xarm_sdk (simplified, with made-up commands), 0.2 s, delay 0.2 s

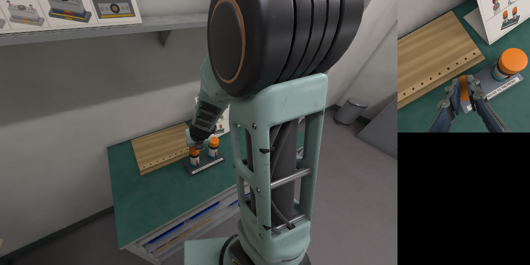R 500 117 181, 51 8 -86, 15 -99 -1, 14. Base. Camera 2 129 735, 72 -5 -69, -7 -100 0
arm.set_servo_cartesian([499.6, 116.7, 181.3, -179.4, -30.9, 8.1])
arm.set_gripper_position(87)
base.move(0.0, 0.0, 0.0)

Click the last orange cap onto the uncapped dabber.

arm.set_servo_cartesian([500.6, 115.7, 176.2, -179.4, -31.0, 8.1])
